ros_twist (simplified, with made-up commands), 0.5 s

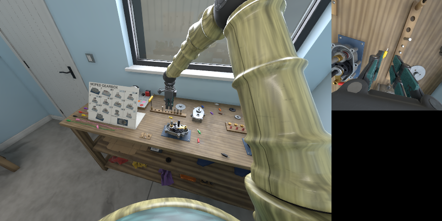R 814 -125 122, 0 -1 -100, 93 -37 0, 28. Base. Camera 136 -11 618, 78 -10 -62, -13 -99 0

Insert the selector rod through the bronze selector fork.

twist: {linear: {x: 0.123, y: 0.051, z: -0.046}, angular: {x: 0.02, y: 0.00, z: -0.02}}
gripper: {position: 0.028}
cmd_vel: {linear: {x: 0.000, y: 0.000}, angular: {z: 0.000}}
